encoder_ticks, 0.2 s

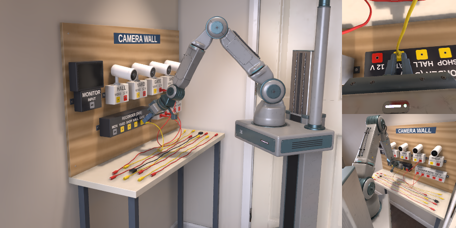R joints 22 37 -2 118 41 -25 -21, 572 -306 163, 50 -56 -67, 74 67 0, 11. Torso joints 538. Base. Camera 1077 1417 542, -34 -92 -19, -94 35 0
2303,2467,2020,3387,2516,1759,1807,11,538,0,0,2048

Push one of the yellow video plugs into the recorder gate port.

2325,2476,2039,3373,2513,1746,1798,0,539,0,0,2048
